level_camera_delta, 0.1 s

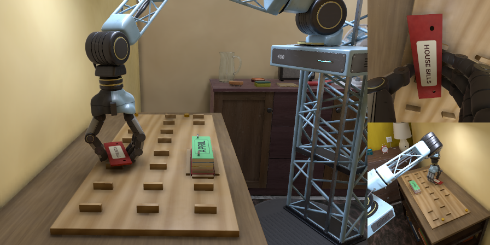R -182 320 796, 2 100 1, 97 -2 24, 50, tips 0 -39 176, 30 33 178, 0 35 178, -30 38 178. Base. Camera 367, 0 28 96, 100 0 0

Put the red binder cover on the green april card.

R503470500500501500485t500506499i500499500m500496499r500493499 B500500500
